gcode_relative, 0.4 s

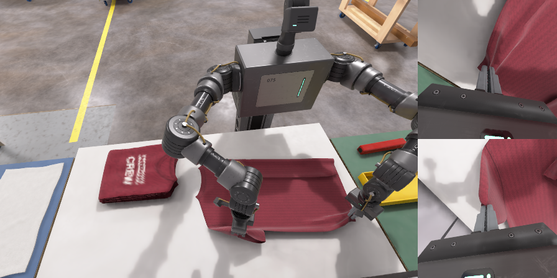R 591 -271 124, 11 -2 -99, -93 36 -11, 2. L 585 219 47, 13 -2 -99, -92 -38 -11, 4. Base. Camera 803 -386 956, -61 6 -79, 13 99 -3

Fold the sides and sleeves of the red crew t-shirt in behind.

T1 G91 G1 X-41.2 Y5.8 Z26.2 A-0.3 B-3.1 C0.0 S0.0
T2 G91 G1 X-12.0 Y2.3 Z7.2 A-0.7 B-3.2 C0.1 S0.0
